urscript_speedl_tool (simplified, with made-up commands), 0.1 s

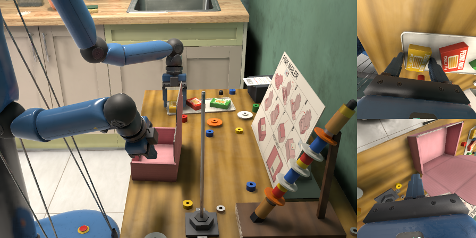R -85 612 935, 25 85 47, 8 -50 86, 0. L -26 730 1481, 0 97 -26, 100 0 -1, 66. Base. Camera 753, -1 48 88, 100 2 0

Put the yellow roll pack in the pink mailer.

right: speedl(in_tool([0.000, 0.000, 0.000, 0.00, 0.00, 0.00]), a=5)
right: rq_move(255)
left: speedl(in_tool([0.001, 0.004, -0.001, 0.03, -0.01, -0.01]), a=5)
left: rq_move(83)
set_base([0.000, 0.000, 0.00])
